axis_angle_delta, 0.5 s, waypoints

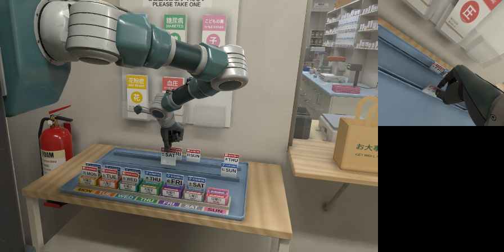R 572 -183 112, 1 0 -100, 99 -13 1, 0, tips 15 39 124, 17 54 125, 6 44 68, -10 40 60, -21 39 55. Base. Camera -476 -450 527, 94 17 -28, 19 -98 3

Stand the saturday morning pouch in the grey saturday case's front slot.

position: -15.0 -10.0 6.6; rotation: -1.00 0.00 -0.02 7.2; thumb: 0.1 1.0 -0.3; index: 0.1 -1.1 -0.4; middle: 0.0 0.1 -0.5; ring: -0.1 0.2 -0.4; little: 0.0 0.1 -0.3
base: 0.0 0.0 0.0
